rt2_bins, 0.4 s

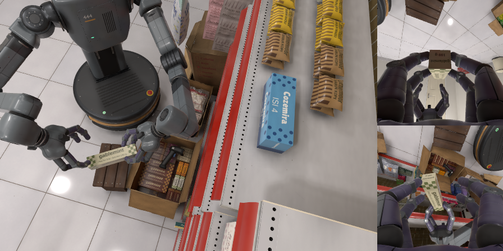R 620 -291 816, 12 36 -92, -94 35 1, 79, tips 22 -49 176, 22 49 175, -22 49 175, -22 -49 176. L 691 -131 770, -13 -63 -77, 98 -21 0, 39, tips 22 28 176, 22 -30 176, -22 -30 176, -22 29 175. Camera 1028 -144 1715, -31 27 -91, 50 86 8

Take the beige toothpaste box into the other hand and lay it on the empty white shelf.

0 106 76 127 128 129 106 121 128 128 128 128 128 128 128 128 128 128 128 128 176 141 155 140 127 182 215 128 128 128 128 128 128 128 128 128 128 128 128
